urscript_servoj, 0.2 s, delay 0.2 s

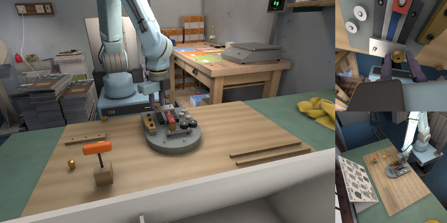R joints -5 24 23 130 -27 34 5, 404 151 78, 0 0 -100, 47 -88 0, 29. Torso joints 506. Camera 1021 46 349, -88 19 -44, 23 97 -4
servoj([-0.0796, 0.4194, 0.4050, 2.2628, -0.4781, 0.5970, 0.0951])
rq_move(151)
set_torso([0.506])

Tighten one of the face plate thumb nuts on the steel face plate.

servoj([0.1158, 0.4437, 0.6247, 2.2951, -0.6691, 0.6276, -0.6430])
